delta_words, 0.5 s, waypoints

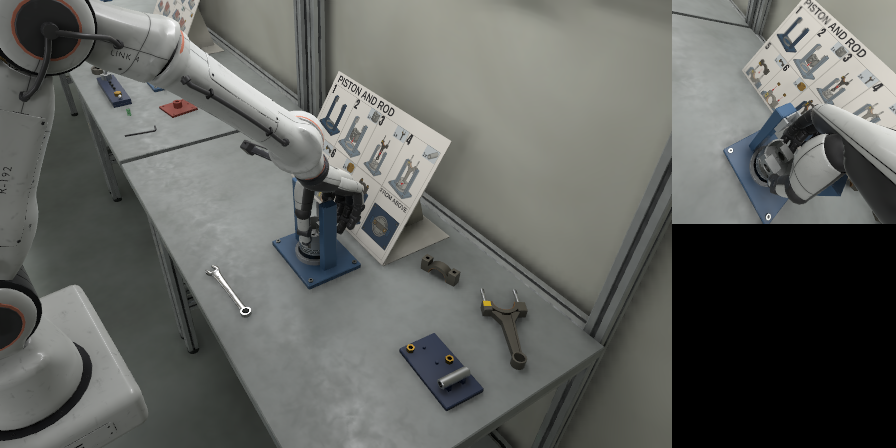R -39 696 871, -10 99 -6, 51 11 85, 55, tips 21 30 176, 30 110 178, 6 101 176, -18 101 173, -39 105 155. Base. Camera 778, 0 62 79, 100 0 0

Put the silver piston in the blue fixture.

R left 1 down 10 near 1 tipaway 1 ccw 1 close 15t503528494i499474495m500496499r500501500l500500500
